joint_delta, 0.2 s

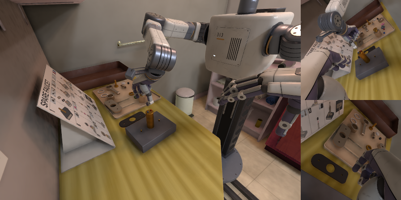R joints 102 1 -108 71 88 -110 147, 578 -36 1003, 0 -1 -100, 13 -99 1, 39, tips 15 10 115, 15 84 117, 6 44 75, -10 40 66, -21 40 60. L joints 57 74 -36 99 128 -78 -51, 480 310 1118, 8 -30 -95, -24 92 -31, 96, tips 15 12 123, 21 -106 124, 4 -106 125, -13 -107 122, -28 -104 102. Torso joints 691. Base. Camera 781 407 1314, -40 -74 -54, -86 51 -6

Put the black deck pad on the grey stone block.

R499545469529490535488499t499501499i500499499m500500500r500500500l500500500 L499500500500500500500500
